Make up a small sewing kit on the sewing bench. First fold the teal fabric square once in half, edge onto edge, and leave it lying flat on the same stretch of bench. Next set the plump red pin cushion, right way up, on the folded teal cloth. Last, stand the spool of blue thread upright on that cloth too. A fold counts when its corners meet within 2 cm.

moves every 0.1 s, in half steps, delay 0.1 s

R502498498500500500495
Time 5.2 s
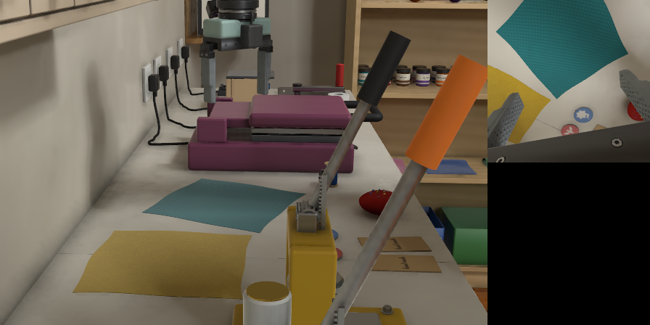C516 R495559540500600500575500567110e571461538

R500510500500496500500
R498528502500492500485
R493556505500484500500
R490578508500476500489
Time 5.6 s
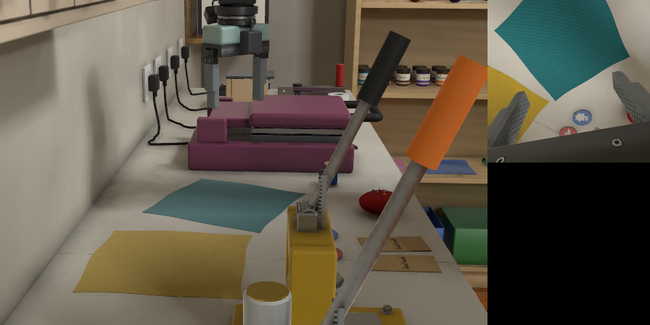C516 R495562541500600500573500568095e570462538

R490596510500472500500
R488600508500470500489
R488602508500470502500
R488600508500470502497
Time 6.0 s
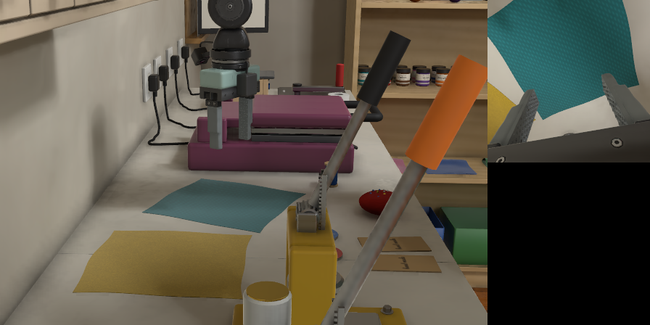C516 R492582543501600500557500582073e562471541

R491592506500474500500
R493578505500482500500
R497558504
R500544500
